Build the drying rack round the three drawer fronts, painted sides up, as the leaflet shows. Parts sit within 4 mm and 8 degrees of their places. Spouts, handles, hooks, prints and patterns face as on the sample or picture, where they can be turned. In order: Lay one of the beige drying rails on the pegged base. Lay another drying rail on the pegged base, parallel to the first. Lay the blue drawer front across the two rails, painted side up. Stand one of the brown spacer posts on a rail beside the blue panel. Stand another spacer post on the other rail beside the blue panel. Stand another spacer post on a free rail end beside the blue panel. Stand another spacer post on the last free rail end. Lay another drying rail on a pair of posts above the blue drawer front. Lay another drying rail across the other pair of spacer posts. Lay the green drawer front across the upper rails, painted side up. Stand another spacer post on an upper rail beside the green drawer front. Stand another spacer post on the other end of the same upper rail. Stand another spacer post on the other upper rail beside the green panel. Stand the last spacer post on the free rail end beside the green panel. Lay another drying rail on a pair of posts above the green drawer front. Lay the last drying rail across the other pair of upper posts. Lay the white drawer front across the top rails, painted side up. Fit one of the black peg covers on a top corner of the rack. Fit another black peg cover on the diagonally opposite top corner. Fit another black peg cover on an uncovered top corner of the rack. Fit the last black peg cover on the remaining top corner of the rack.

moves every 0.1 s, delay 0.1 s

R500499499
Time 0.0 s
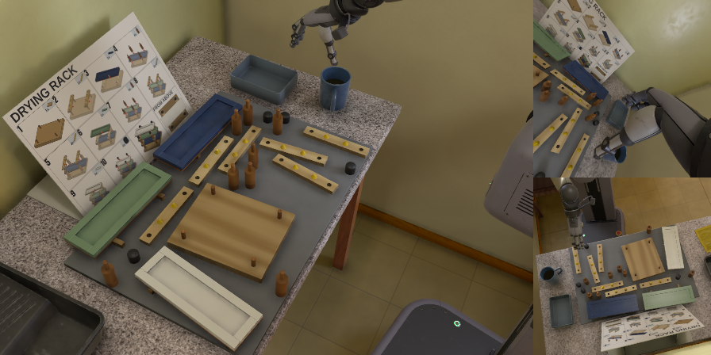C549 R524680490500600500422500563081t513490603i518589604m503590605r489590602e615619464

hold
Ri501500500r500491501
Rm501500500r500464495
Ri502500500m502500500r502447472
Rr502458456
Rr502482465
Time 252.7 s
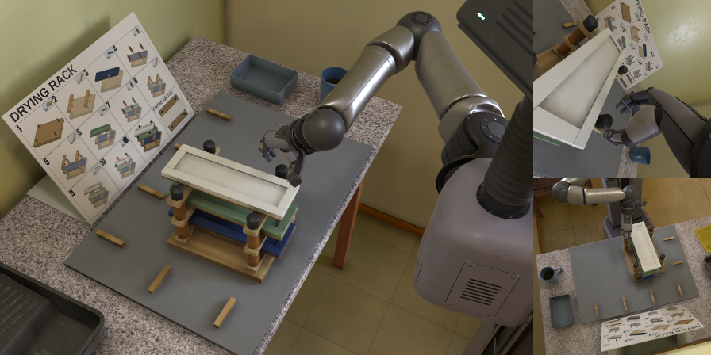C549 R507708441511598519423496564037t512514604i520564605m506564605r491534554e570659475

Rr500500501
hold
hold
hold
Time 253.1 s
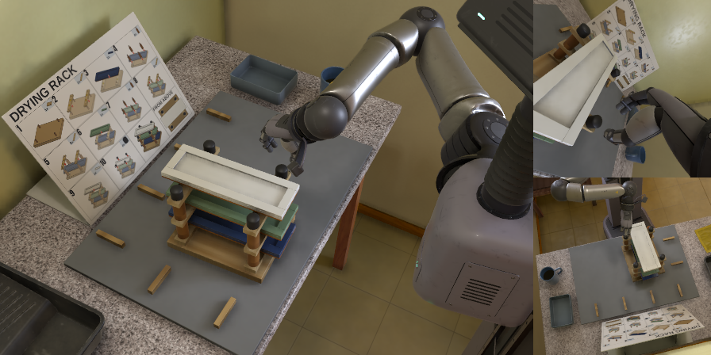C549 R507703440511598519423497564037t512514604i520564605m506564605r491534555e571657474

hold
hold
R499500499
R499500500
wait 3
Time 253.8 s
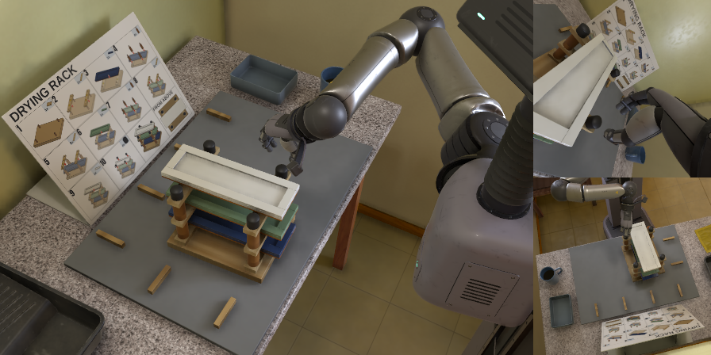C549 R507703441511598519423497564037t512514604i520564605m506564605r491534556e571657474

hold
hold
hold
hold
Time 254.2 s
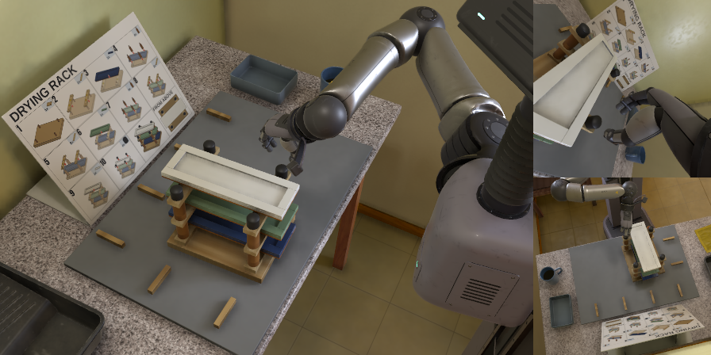C549 R507703441511598519423497564037t512514604i520564605m506564605r491534556e571657474

hold
hold
hold
hold
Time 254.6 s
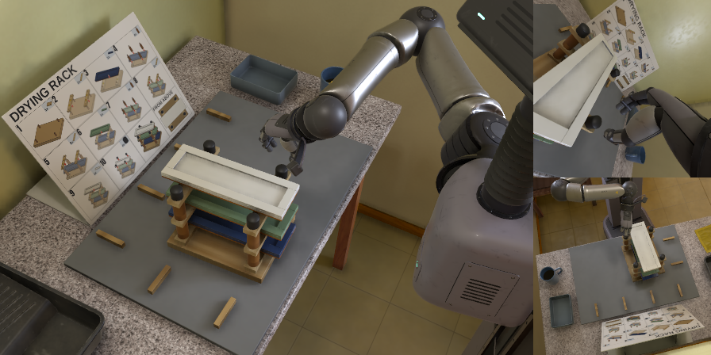C549 R507703441511598519423497564037t512514604i520564605m506564605r491534556e571657474

done
